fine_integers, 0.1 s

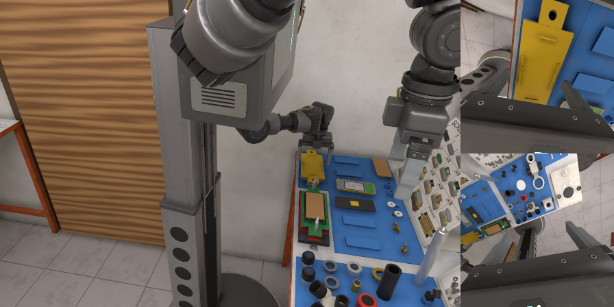R 380 -240 481, 0 0 -100, 0 -100 0, 110. L 214 439 52, 0 0 -100, 99 17 0, 104. Base. Camera 267 -738 775, -28 80 -53, 94 34 1
37962,-24024,48074,31412,-2,3,11000,21366,43891,5220,20233,23993,-15,10388,0,0,0

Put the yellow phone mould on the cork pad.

38007,-24003,48062,31407,-6,4,11000,21406,43983,4461,20234,24001,-5,10388,1,1,3
